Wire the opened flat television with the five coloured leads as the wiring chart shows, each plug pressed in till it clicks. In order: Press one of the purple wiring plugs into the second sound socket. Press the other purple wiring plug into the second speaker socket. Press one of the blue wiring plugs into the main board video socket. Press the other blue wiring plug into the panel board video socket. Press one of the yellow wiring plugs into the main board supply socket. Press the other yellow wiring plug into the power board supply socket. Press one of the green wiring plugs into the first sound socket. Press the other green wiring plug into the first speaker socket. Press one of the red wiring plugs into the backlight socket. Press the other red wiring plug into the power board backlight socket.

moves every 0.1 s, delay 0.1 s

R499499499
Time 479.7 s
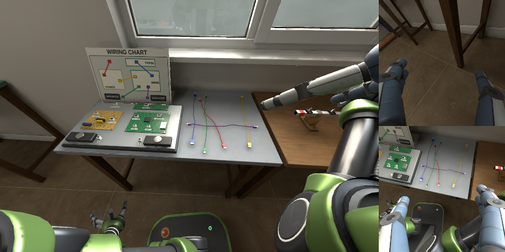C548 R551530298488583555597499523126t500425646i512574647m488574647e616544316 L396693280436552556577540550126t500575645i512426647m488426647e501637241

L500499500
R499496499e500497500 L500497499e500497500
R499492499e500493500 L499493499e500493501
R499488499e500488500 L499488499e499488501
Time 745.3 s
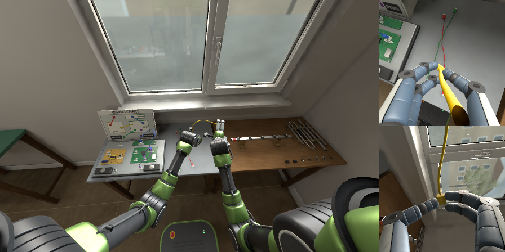C548 R547641385521500598502400500009t500486629i512513630m488513630e552656253 L498681377469587539592518534000t500508643i512485648m488503641e461648274

R507550493500500525500 L483463490499497512500
R502546496499501525500 L484471489497497512500
R496541498497500525500m500497499 L487477490497497512500
R491537499496500525500 L491478493497498512500
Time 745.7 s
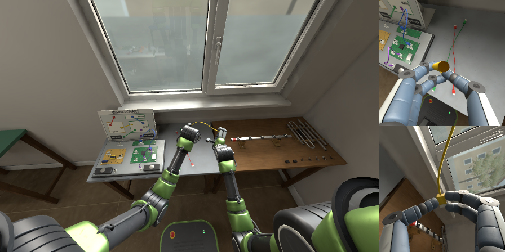C548 R549658383521507598531405500009t500486629i512513630m488513630e554656245 L492668374456582537588530537000t500508643i512485648m488503641e463647276

R487534499495499525500 L495476496498498512500
R485533499494499525500i500495497 L500473498500498511500
R484533498493499525500 L504470499501498510500
R483533497493499525500m500496498 L506468499502499509500t500479489i500535480
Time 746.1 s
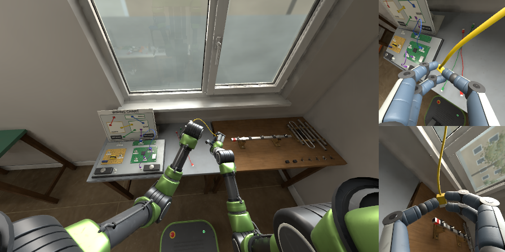C548 R545668383518516597553415504009t500486629i512513630m488513630e554656244 L491662373447577535583540538000t500508643i512485648m488503641e465645278

R482534496492499524500 L508465501502499508500
R482534495491500524500 L510465501503499507500
R482534494490500523500 L511464501503498506500
R483534493490500523500 L512465501503498506500
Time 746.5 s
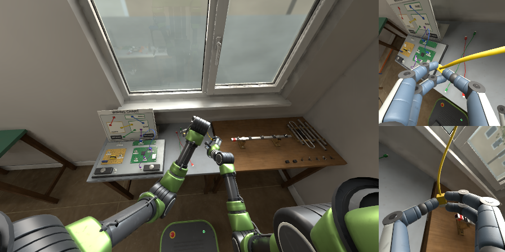C548 R540679382512528595573432511009t500486629i512513630m488513630e554656245 L493651374440571536579546540000t500508643i512486648m488504641e470642281

R482533492489499523500 L513467501503498506500
R481531493489499523500 L513469501503498506500
R480528495488498523500i500496498 L514472500502499505500
R478524498487498522500 L515474500502499505500
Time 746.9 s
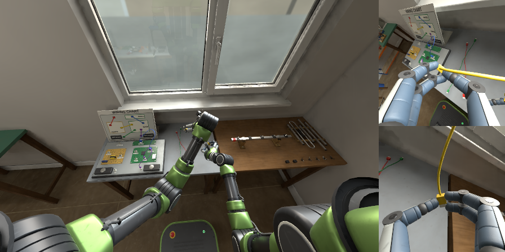C548 R534690380503541591587454518009t500486629i512513630m488513630e554656246 L497641375435566537575550543000t500508643i512486648m488504641e476638285

R477520500487497522500 L517477501501499506500
R476516500487496521500 L518479501501499506500
R476512500488495520500 L518481501500499505500
R477508501490494519500 L517482501500500505500
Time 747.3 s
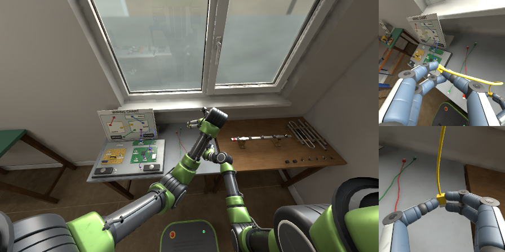C548 R526697380487554583595482526009t500486629i512513630m488513630e553656252 L503633375430561537571554545000t500508643i512486648m488504641e483632288

R480505500492494516500 L515485500
R484502501494495513500 L512488500501501503500t500479489i500535479
R489500500496497508500 L507492500
hold
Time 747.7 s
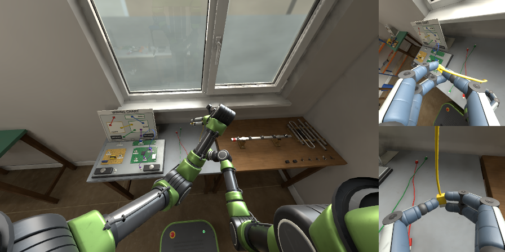C548 R520699380474557578595499532009t500486629i512513630m488513630e553656256 L507629376428559537569557545000t500509643i512486648m488504641e486629289

R497499499 L501497499500500500500
Lt500473483i500529485
hold
hold
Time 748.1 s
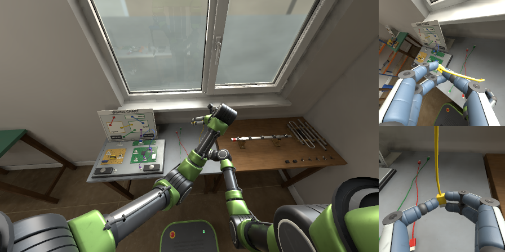C548 R520699380473557577594500533009t500486629i512513630m488513630e553656257 L508629376428558537569557545000t500507643i512485648m488504641e487628290

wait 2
L498500499
R498499499 L497500499
hold
L498499499
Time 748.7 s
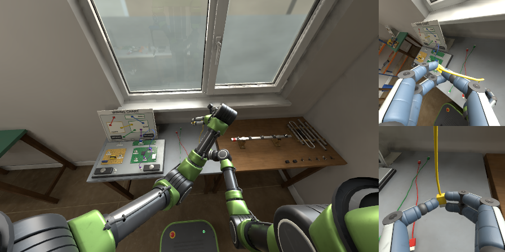C548 R520699380473557577594500533009t500486629i512513630m488513630e553656257 L508629376428559537569557545000t500507643i512485648m488504641e487629290

hold
hold
Rt500502501i500498501m500498501
Rt500490510i500511511m500511511
Rt500466519i500535519m500535519
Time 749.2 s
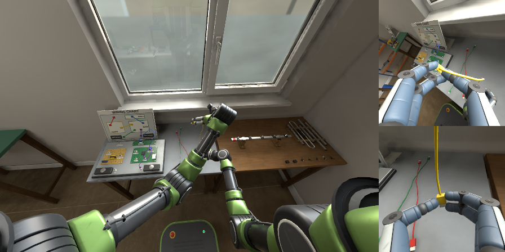C548 R519699380473557577594500533010t500486630i512513631m488513631e553656257 L508629376428559537569557545000t500507643i512485648m488504641e487629290

Rt500447515i500548515m500549515
Rt500452505i500544505m500544505
hold
Rt500488497i500513497m500514497
